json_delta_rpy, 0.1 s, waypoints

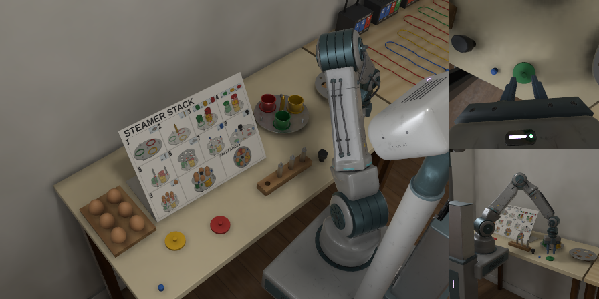R 303 -385 52, 0 -1 -100, 54 -84 0, 32. Base. Camera -161 700 1187, 46 -48 -75, -72 -70 0

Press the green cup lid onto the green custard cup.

{"arm": {"position": {"x": 1.2, "y": 0.1, "z": -28.0}, "rotation": {"roll": 0.0, "pitch": 0.4, "yaw": 0.2}}, "base": {"forward": -0.1, "left": 0.0, "turn_left": 0.0}}
